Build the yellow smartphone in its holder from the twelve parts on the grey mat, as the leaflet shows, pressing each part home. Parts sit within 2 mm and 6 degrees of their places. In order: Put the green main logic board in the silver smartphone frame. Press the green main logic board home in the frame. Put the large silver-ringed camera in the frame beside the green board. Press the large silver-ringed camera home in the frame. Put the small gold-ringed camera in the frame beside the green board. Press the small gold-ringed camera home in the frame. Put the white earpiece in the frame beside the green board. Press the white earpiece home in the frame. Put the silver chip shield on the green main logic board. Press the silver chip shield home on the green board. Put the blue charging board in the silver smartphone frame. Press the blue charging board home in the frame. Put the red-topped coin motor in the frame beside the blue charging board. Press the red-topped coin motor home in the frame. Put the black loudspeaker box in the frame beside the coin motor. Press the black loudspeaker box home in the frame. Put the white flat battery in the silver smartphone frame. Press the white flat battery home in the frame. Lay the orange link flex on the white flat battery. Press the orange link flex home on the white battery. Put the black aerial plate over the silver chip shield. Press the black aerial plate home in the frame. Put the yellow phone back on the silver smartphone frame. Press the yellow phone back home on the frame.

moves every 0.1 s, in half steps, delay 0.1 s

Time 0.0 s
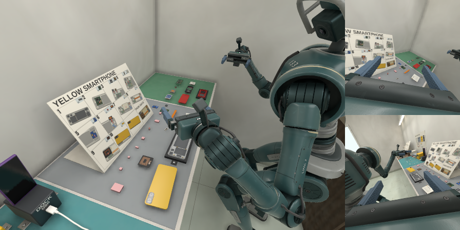C535 R582566464454507411411503546110e658614493 L511570363464507593593496536110e586617310

hold
R500496500 L500496500
R500484500e500484500 L500484500e500484500
R500468500e500468498 L500468500e502468500
R500458500e500458500 L500456500e500458500
R500450500e497454505 L500450500e495454497
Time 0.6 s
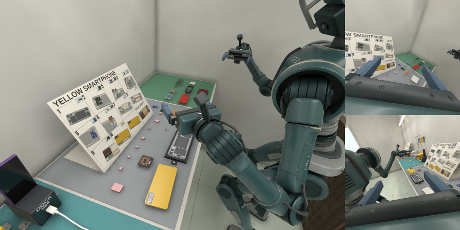C535 R582560464454507411411503546110e658608493 L511564363464507593593496536110e586611310

R500450500e497454505 L500450500e495456497
R500458500e500460500 L500458500e500460500
R500460500e500460500 L500460500e502460500
R500460500e500460500 L500460500e502460500
R500460500e500460498 L500462500e502460500
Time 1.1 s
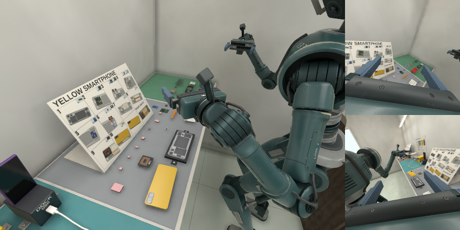C535 R582547464454507411411503546110e657596494 L511551363464507593593496536110e585599310

R500462500e500460498 L500462500e502460500
R500466500e503462496 L500466500e504462503
R500478500e505470495 L500478500e507470506
L500492500
hold
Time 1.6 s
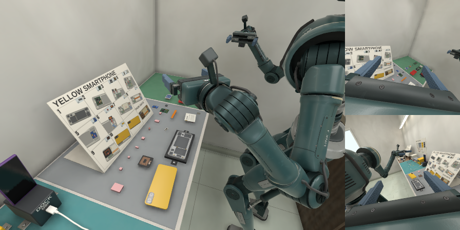C535 R583540464454507411411503546110e658588493 L511544363464507593593496536110e586591311

hold
hold
hold
R500498500 B500500501
B503503509
B506507521
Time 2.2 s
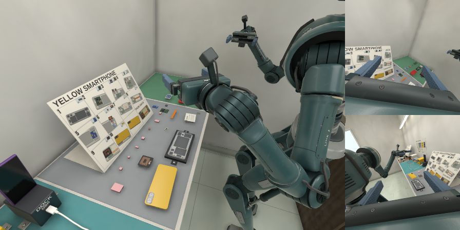C535 R581540464455507411411503545110e656588493 L511544362463507593593496537110e586591310

B510512534
B513516546
B516519557
B518521565
B519523569
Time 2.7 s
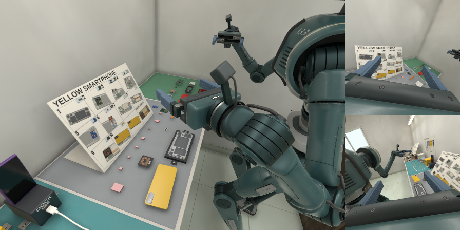C535 R558540448472507404404503528110e626588491 L507544335446507584584496554110e591591298

B520525573
B520525573
B520525573
B519524569
B517521563
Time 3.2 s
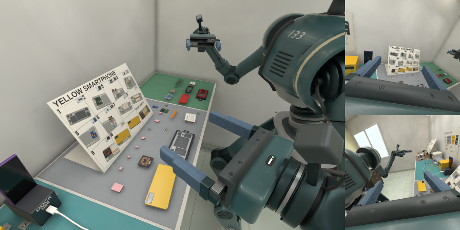C535 R528540417500507400400503500110e582588477 L511544294425507566566496575110e602591282

B515518554
B512514543
B509510531
B505506518
hold
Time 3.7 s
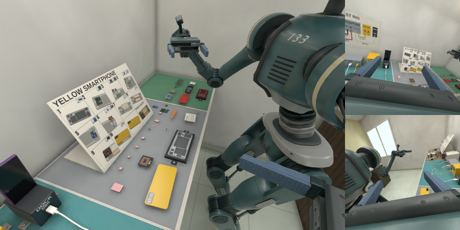C535 R517540398515507401401503486110e561588465 L518544273416507554554495584110e610591275

hold
hold
hold
hold
hold
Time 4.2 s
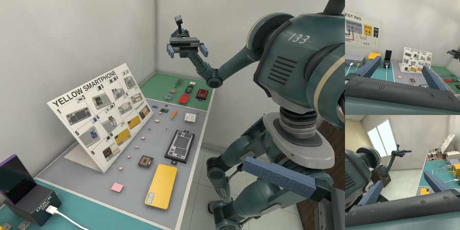C535 R517540398514507401401503486110e562588465 L518544274416507554554496584110e610591275

R489512496505508495500
R477524491510518490500
R471534492515524487500
R471538492517526487500
R470540496517526485500
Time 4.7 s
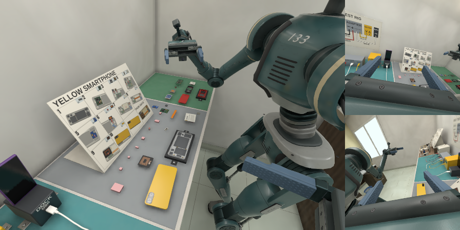C535 R511547396499516401401513503110e564588468 L518544274416507554554496584110e610591275

R469540500515526485500
R471542502517528485500
R474542505517528485500
R476544507517528485500
R477544512517526485500e513500509
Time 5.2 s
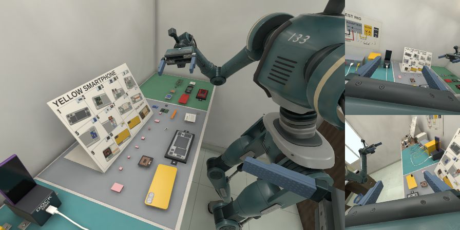C535 R504558397478533408408524531110e568587473 L518544274416507554554496584110e610591275

R480544516517526485500
R482546517517526485500
R486544520517526485500
R487542524517528485500
R490544527517528485500
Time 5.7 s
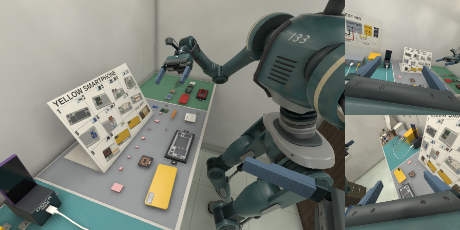C535 R499570402462551423424530557110e572586476 L518544274416507554554496584110e610591275

R492544527515526485500
R496544530517526485500
R500542531517526485500
R503540533517528485500
R505538536517528485500e509502504
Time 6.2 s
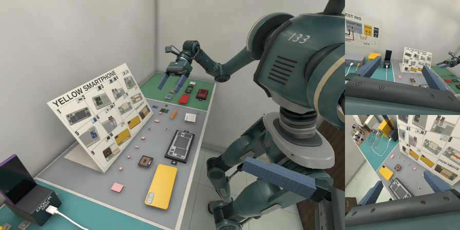C535 R498582410453568443446529579110e575585479 L518544274416507554554496584110e610591275

R509538537517526485500e510504502
R513536535517526485500
R515536538517526485500
R519534539515526485500
R522532541517526485500
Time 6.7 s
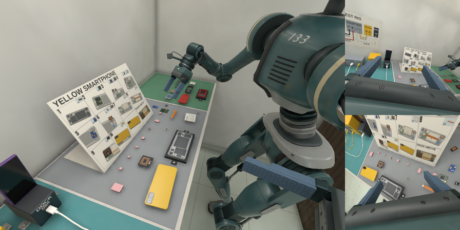C535 R502592421452582467472521594110e577585480 L518544274416507554554496584110e610591275

R525530540517526485500
R529528539517526485500
R531526539517526485500e502490513
R535524538517528485500e498480522
R536518536515526485500e497474524
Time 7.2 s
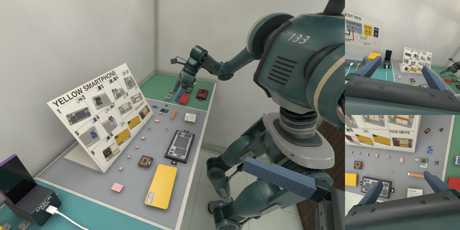C535 R510600431459591493499508600110e579583484 L518544274416507554554496584110e610591275

R530514531513520488500e498478520
R522510523510514492500e497484514
R512506511505508495500e497492505
hold
R500500500
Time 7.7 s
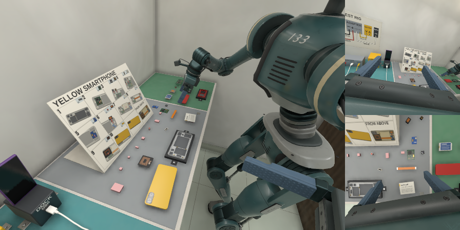C535 R515602436466594504511500599110e578579487 L518544274416507554554496584110e610591275

hold
R498502502500500500460
R490512508500500500460e498488510
R480524516500502500460e498480518
R468538526500508500460e502488511
R459550532500514500460
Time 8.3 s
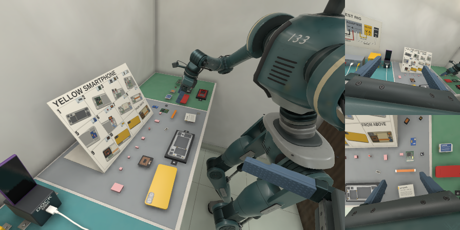C535 R510607440466594505514500599080e579577490 L518544274416507554554496584110e610591275

R454560535500516502467
R454562535500516502500
R458558534500516502500
R464550527500512502500
R476538519
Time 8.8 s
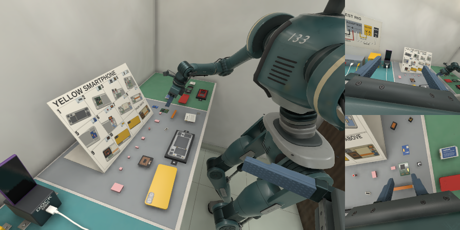C535 R498623449466594509528501596047e578580486 L518544274416507554554496584110e610591275

R485524513
R493512505500500500500
R498504502
hold
R500500500
R500502498
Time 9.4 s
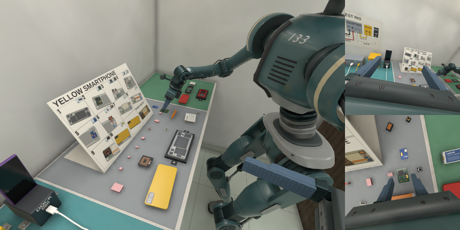C535 R496627450466594509529501596047e578580486 L518544274416507554554496584110e610591275

R500514498
R500526500
R500528500
R500526500498500502500
R500518500
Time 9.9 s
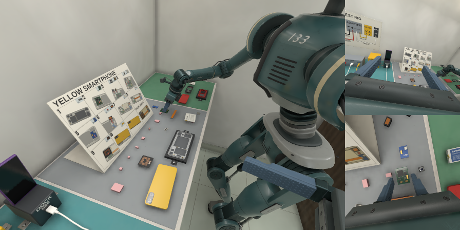C535 R496632450466594509528502596047e579582485 L518544274416507554554496584110e610591275

R502510500
R500506500
hold
hold
R500500500500500500486
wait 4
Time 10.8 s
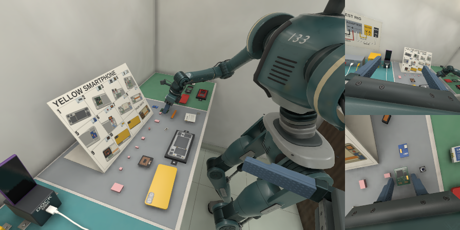C535 R496634450466594508529502596047e579582484 L518544274416507554554496584110e610591275

hold
hold
hold
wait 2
R501482496
R504464489
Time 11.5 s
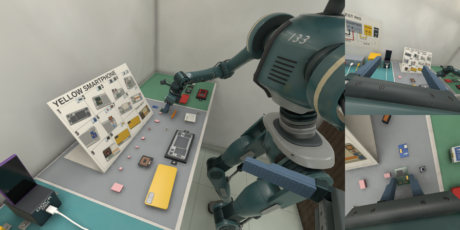C535 R496634450466594508529502596035e579582485 L518544274416507554554496584110e610591275

R510460461
R518466432
R522478413
R523490409e470522459
R524496405e457506469
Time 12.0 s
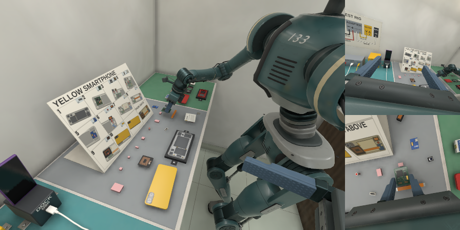C535 R501625434466594508529502596035e574586478 L518544274416507554554496584110e610591275

R523496409502502500500e446492475
R525498409e441488471
R525500409e440488465
R523500407e437486457
R523502407e435484450
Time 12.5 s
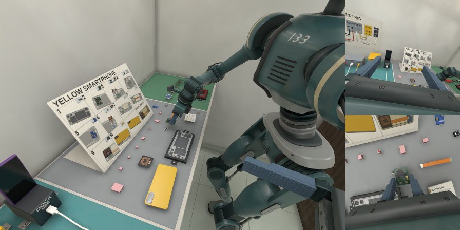C535 R508625408466593509529502596035e558583469 L518544274416507554554496584110e610591275

R523502407e434482442
R523504409e438478436
R523504409e441474429
R522504411500502500500e446472424
R520506422e453472429
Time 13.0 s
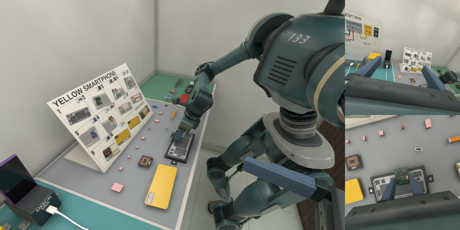C535 R514625382466594509529502596035e541577450 L518544274416507554554496584110e610591275

R515510438e465472442
R510514461e479480463
R506514481e491490484
R502510492
hold
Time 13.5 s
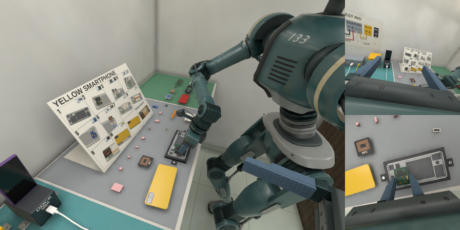C535 R518629370467594509530501595035e535572440 L518544274416507554554496584110e610591275

hold
hold
R502502498500498502500
R502504498498496502500
R502506498
R500506500500498500500
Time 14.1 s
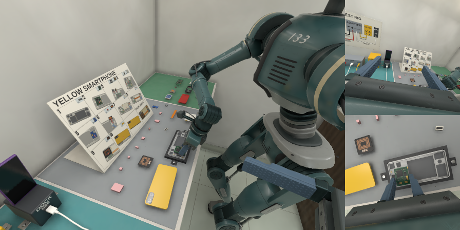C535 R518629370466594508528503596035e536573441 L518544274416507554554496584110e610591275

hold
R500500500500500500505
R500500500
hold
hold
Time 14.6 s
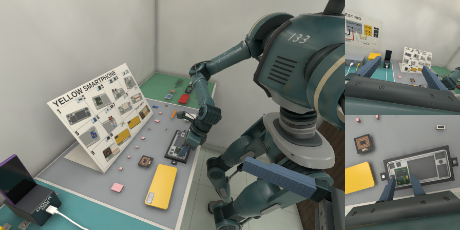C535 R518630370466594507528503596040e536573441 L518544274416507554554496584110e610591275

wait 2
R500496500
R498492502
R483496505500500498500
R470500508
R476502507
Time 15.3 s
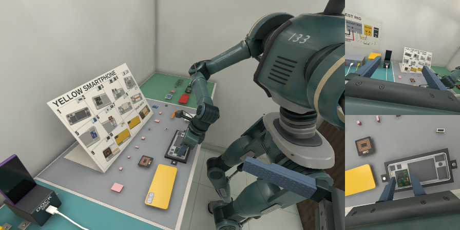C535 R514629371467594508528502596040e535572442 L518544274416507554554496584110e610591275

hold
hold
R500500498500500500460
hold
hold
hold
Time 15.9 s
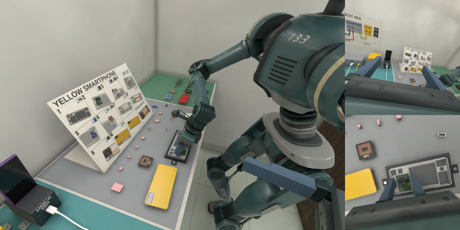C535 R513630371467594508528502596040e535571442 L518544274416507554554496584110e610591275

hold
hold
hold
hold
hold
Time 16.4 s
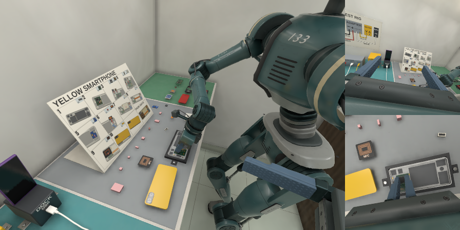C535 R513630371467594508528502596004e535571442 L518544274416507554554496584110e610591275

hold
hold
R502506502
R502514502
R501518504
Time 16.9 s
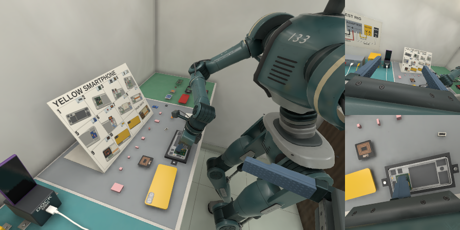C535 R513631371466594508528502596000e535572442 L518544274416507554554496584110e610591275

R501520504
R503526507
R503532507
R503532507
R503530507
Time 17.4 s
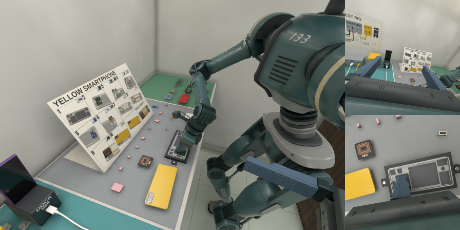C535 R514631371465593507528503596000e536572442 L519544274416507554554496584110e610591275

R501516504
R500504502
R500500500
hold
hold
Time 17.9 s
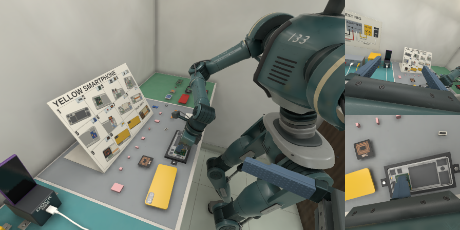C535 R514631371467594508528502596000e535572442 L518544274416507554554496584110e610591275

hold
R498486512
R495470525
R489470555500498500500
R483476582500496500538
